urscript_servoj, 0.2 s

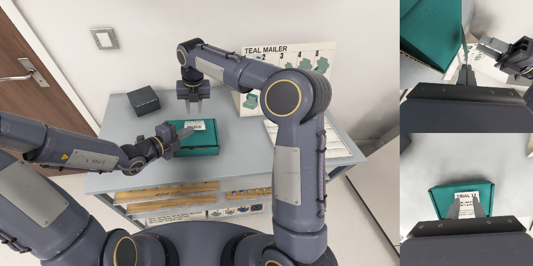R joints -26 50 8 61 -23 81 35, 538 22 1007, 0 0 -100, 5 -100 0, 30. L joints 13 24 18 138 136 43 -80, 442 36 1001, 66 -71 -25, 37 3 93, 0. Torso joints 486. Base. Head 0 52. Camera 48 1 1493, 61 0 -79, 0 -100 0
servoj([-0.4615, 0.8714, 0.1313, 1.0693, -0.4028, 1.4063, 0.6100]) # right
rq_move(185) # right
servoj([0.2212, 0.4201, 0.3166, 2.4118, 2.3770, 0.7464, -1.3961]) # left
rq_move(255) # left
set_torso([0.486])
set_base([0.000, 0.000, 0.0000])
set_head([-0.0011, 0.9078])

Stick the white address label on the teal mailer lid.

servoj([-0.4615, 0.8705, 0.1314, 1.0704, -0.4026, 1.4057, 0.6102]) # right
servoj([0.2023, 0.4381, 0.3122, 2.4127, 2.4103, 0.7578, -1.4255]) # left
set_head([-0.0033, 0.9077])
